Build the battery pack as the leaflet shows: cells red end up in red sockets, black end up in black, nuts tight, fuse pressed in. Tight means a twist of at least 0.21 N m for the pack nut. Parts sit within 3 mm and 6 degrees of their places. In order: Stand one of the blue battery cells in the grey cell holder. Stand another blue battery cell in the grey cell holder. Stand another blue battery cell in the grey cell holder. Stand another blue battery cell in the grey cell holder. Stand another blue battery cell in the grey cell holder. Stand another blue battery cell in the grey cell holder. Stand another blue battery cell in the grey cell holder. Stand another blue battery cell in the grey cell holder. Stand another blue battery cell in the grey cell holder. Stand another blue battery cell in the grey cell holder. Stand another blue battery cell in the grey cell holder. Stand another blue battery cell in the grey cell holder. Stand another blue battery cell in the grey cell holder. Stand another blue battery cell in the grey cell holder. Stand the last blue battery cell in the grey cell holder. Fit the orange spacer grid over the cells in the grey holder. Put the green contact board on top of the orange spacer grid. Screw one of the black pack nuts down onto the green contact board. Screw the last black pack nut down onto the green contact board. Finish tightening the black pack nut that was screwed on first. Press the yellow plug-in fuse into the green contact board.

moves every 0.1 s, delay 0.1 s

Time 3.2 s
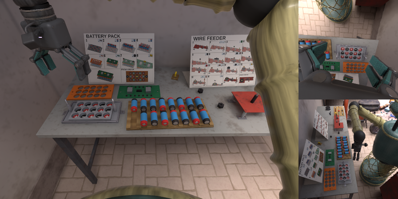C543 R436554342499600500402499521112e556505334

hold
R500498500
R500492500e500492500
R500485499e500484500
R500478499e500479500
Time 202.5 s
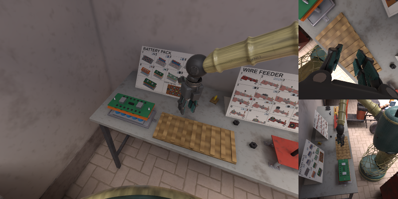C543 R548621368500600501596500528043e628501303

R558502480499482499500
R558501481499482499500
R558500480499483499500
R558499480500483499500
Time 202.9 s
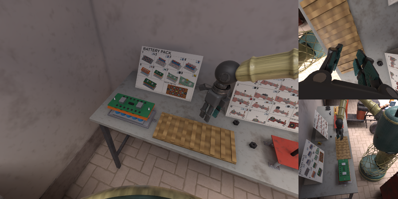C543 R573623359499600501585501552043e649508284

R558499480500482499500
R558500480499482499500
R558500481499482499500
R558500481499483499500
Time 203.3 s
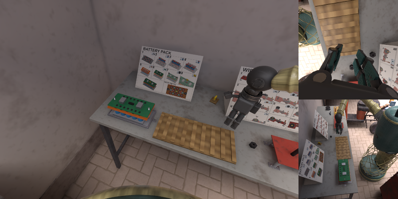C543 R602623349499600501565500576043e669521256

R556506481499483498500
R552513482499484498500
R540524487499488499500
R527533491500492499500
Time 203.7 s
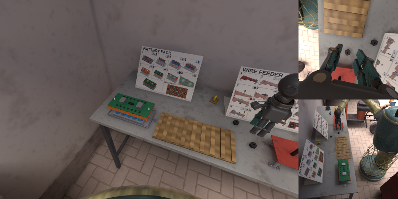C543 R625627341499600500545500589043e678535238

R515536496
R505534499500499499500
R500525500
R499515500
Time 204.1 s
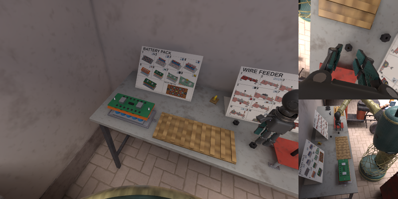C543 R630641339499600500540500592043e679539239

R499506500
hold
hold
hold
hold
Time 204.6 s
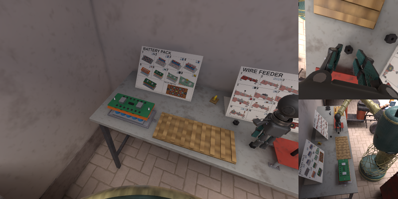C543 R630645339500600500540500592043e679539240

R498504501
R497510501499500500500
R498512501
R499512501
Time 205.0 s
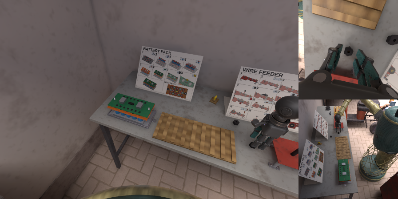C543 R630648340500600499540501592043e678539242

R500512500e501506504
R500514499
R499511500
R499508500
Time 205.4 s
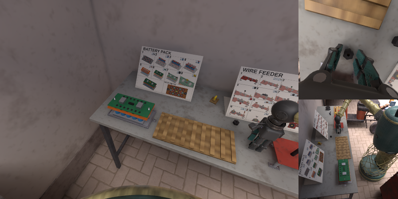C543 R629654340500600499540501592043e678541245

hold
hold
R500499500500500500467
hold
